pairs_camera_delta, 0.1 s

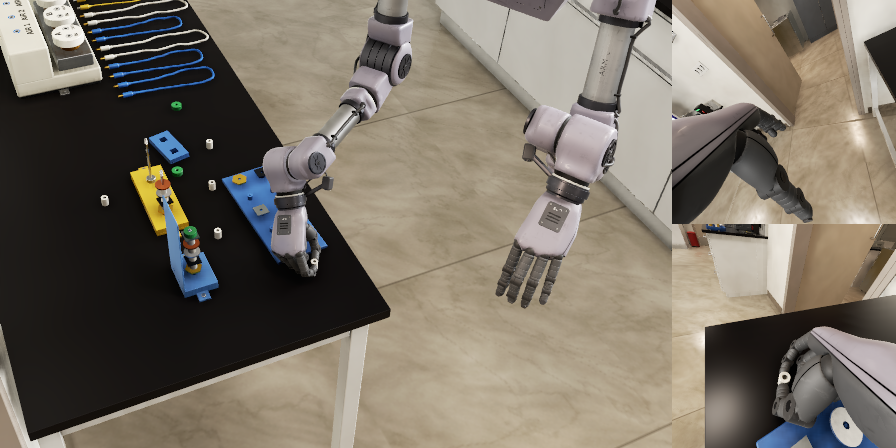R -44 90 1732, 39 68 62, -31 73 -61, 3, tips 16 32 108, 22 57 109, 5 43 69, -11 40 61, -27 38 56. L 296 73 1332, -5 71 70, 55 -57 62, 96, tips 15 12 123, 26 -105 124, 5 -106 125, -16 -106 122, -40 -102 103. Base. Camera 1285, 5 -71 -70

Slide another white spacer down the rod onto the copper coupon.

R: position x=-7 y=-15 z=-12 grip=-3 thumb thumb_x=+0 thumb_y=+4 thumb_z=-1 index index_x=+0 index_y=-4 index_z=-2 middle middle_x=+0 middle_y=+0 middle_z=-3 ring ring_x=+0 ring_y=+0 ring_z=-2 little little_x=+0 little_y=+0 little_z=-1 | L: position x=+0 y=+0 z=+0 | base forward=+0 left=+0 turn_left=+0.0
